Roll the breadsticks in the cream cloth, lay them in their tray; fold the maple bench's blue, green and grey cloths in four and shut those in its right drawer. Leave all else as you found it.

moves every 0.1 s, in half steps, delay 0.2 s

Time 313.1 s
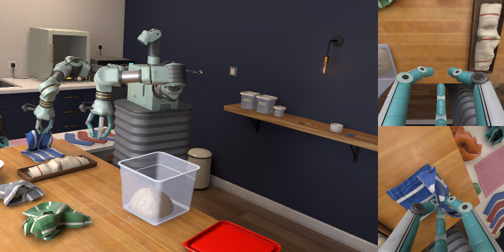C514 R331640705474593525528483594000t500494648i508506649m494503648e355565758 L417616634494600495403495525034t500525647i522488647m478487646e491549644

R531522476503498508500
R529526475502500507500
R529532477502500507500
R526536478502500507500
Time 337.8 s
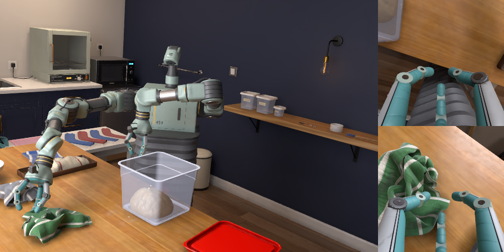C514 R378660548493579439412524542050t500467647i528517647m472517647e379598653 L457636645494600495401493490034t500525647i522488647m478487646e529562643

Rt500503500i498498500m503498500
R504496506504500501500t500502500i498499500m502498500
R503496510503500499500t500505499i494497498m506496498
R503496510504500500500t500504500i496498500m503498500
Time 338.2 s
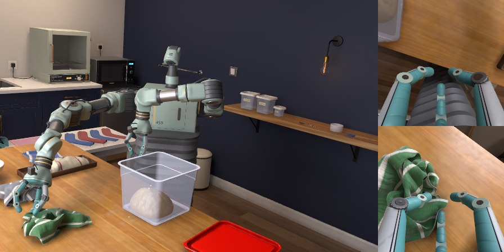C514 R379660546493580440412524542042t500471646i526515646m475515647e382599651 L457636645494600495401493490034t500525647i522488647m478487646e529562643

R503496510t500502500i498499500m503499500
R505496509504500500500t500504499i494497499m506497498
R504496510t500504501i497498501m503498501
Rt500503501m502498501
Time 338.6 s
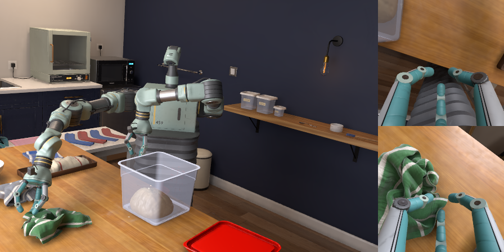C514 R379660547493581442412523542033t500475646i521512646m480512646e383598651 L457636645494600495401493490034t500525647i522488647m478487646e529562643

R503496510503500499500t500503501i498499501m502499501
R503496510504500500500t500505500i496498500m503498500
R503496510t500504498i496497498m504498498
R503498510t500503500i498499500m502499500
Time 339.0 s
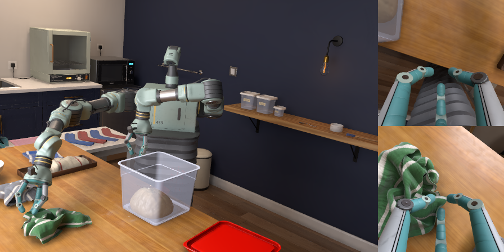C514 R379660547493582443413523543024t500480647i518510647m483510646e383598651 L457636645494600495401493490034t500525647i522488647m478487646e529562643

R503498510504500500500t500502499i498499499m502499499
R503498510t500504499i494497498m505497498
R503498510504500500500t500504501i497498501m503498501
hold
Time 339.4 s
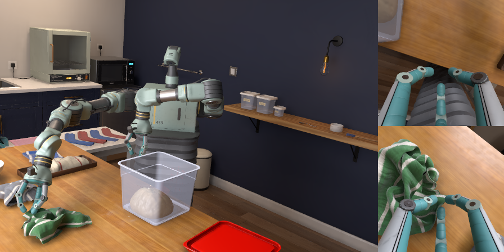C514 R379661548493583445413522543016t500484645i514508645m486508645e383598651 L457636645494600495401493490034t500525647i522488647m478487646e529562643

R503498510504500500500t500503501i498499502m501499502
R503496510t500505500i496498500m504498500
R503496510t500506500i495497500m505497500
R503496508502500501500t500505500i495497500m505497500
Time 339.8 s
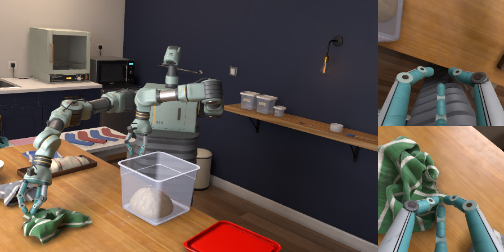C514 R379661549494584447413521544008t500489647i511506647m489506647e384598651 L457636645494600495401493490034t500525647i522488647m478487646e529562643

Rt500505500i495497500m505497500
Rt500506499i495497499m506497499
Rt500507499i494497499m507496499
Rt500508498i494496499m503498498
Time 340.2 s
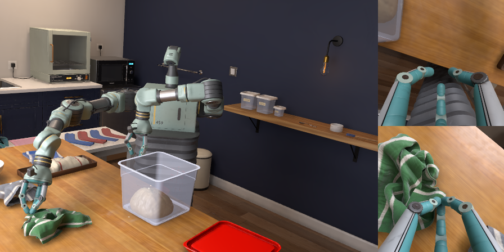C514 R379661549494585448413521544001t500492648i506504648m492505648e384598650 L457636645494600495401493490034t500525647i522488647m478487646e529562643

Rt500507497i494497497m508494496
Rt500512494i488493493m515490492
Rt500515491i484489488m520487487
Rt500516491
Ri484489489
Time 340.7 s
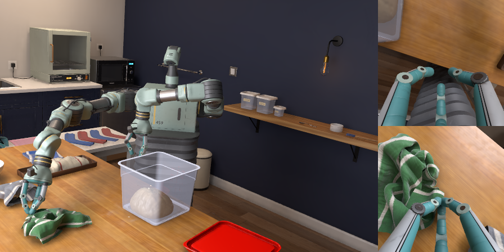C514 R379661549494585448413521544000t500494649i504504648m493506649e384598650 L457636645494600495401493490034t500525647i522488647m478487646e529562643

R503496508
hold
hold
hold
hold
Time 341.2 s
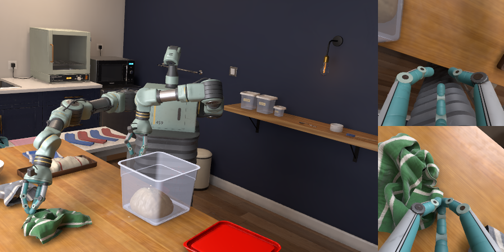C514 R379661550494585448413521544000t500494648i504504648m493506649e383598651 L457636645494600495401493490034t500525647i522488647m478487646e529562643

R502492507t500514492i486490490m517489489
R501488509497500501500t500508495i492494494m511492493
R499482513496500500500t500496498i505501498m498499497
R500480515t500500498i502500499m501498498
R500480517496500500500t500492499i509504500m494503498
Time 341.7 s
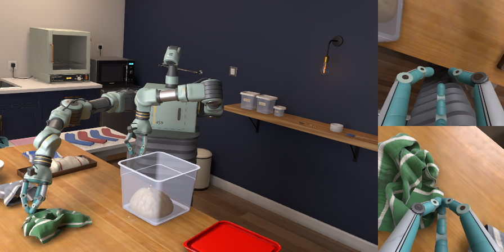C514 R378661550493585447413521544000t500493648i504503647m493505649e382597652 L457636645494600495401493490034t500525647i522488647m478487646e529562643

R500482517496500500500t500496499i504502500m497501498
R502482518496500500500t500489499i510505500m490505499
R502484518496500500500t500497500i503502500m497502500
R505484519496500500500t500492500i508505500m493504500
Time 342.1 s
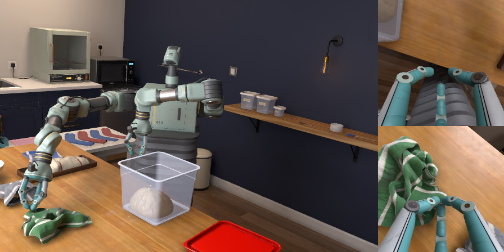C514 R378658552493583445413522543009t500487646i511506646m489507646e377595655 L457636645494600495401493490034t500525647i522488647m478487646e529562643

R506486522496500500500t500496500i505503500m496502500
R508488523496500500500t500493500i507504500m494503500
R509488525495500502500t500496500i504502500
R511488526t500495500i505503500m495503500e485484516
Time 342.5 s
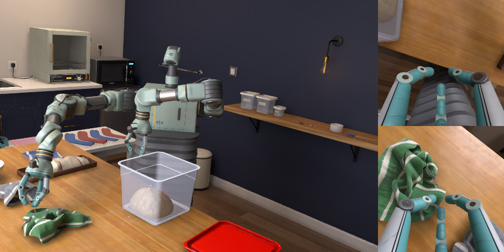C514 R378656554493582443413523543026t500479646i518510646m482510646e373593658 L457636645494600495401493490034t500525647i522488647m478487646e529562643

R513488527496500500500t500496500i504502500
R513490527496500500500t500495500i505503500m495503500
R514490525t500496500
R512492524497500501500t500495500i504503500m495503500
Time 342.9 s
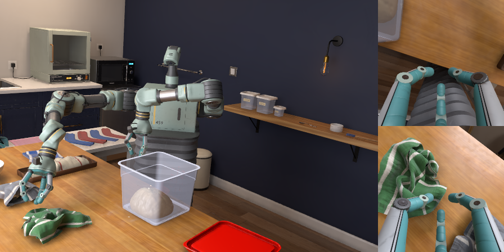C514 R379655558493580441412523542038t500473646i523513646m477513646e370590661 L457636645494600495401493490034t500525647i522488647m478487646e529562643

R511490522497500501500t500496500i504502500
R510492519t500495500i505502500m495503500
R507494514i503502500
R504496510498500499500
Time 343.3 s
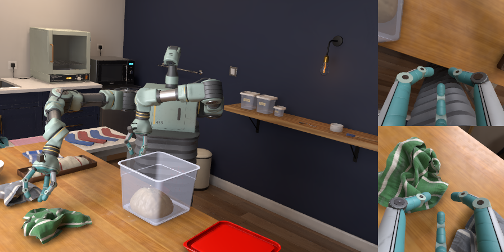C514 R381654561493579440412524542049t500467646i528516646m472516646e367589664 L457636645494600495401493490034t500525647i522488647m478487646e529562643

R504496506
hold
hold
hold
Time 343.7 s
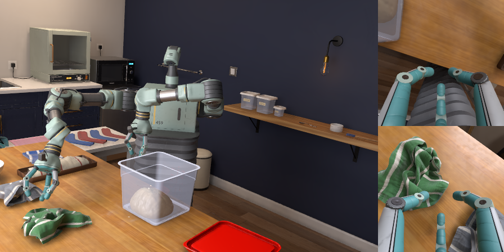C514 R381654562493579439412524542055t500464646i530518646m469518646e366589664 L457636645494600495401493490034t500525647i522488647m478487646e529562643

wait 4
R500498489501490509500t500502500i497498500m502499500
R498498478504480517500t500506499i493496498m507496499
R495500468506474524500t500502500i498499500m502499500
R495500464505472526500i501500500
R495500464505470526500t500498501i504502501m497502501
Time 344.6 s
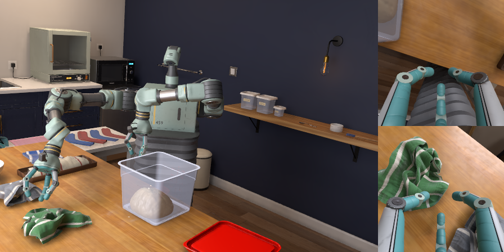C514 R381654560493579439409519536047t500468646i526516646m472516646e369589662 L457636645494600495401493490034t500525647i522488647m478487646e529562643

R494498465505470526500i502501501m498501501
R494498465505470526500
R496498466505472526500
R499506476503480519500
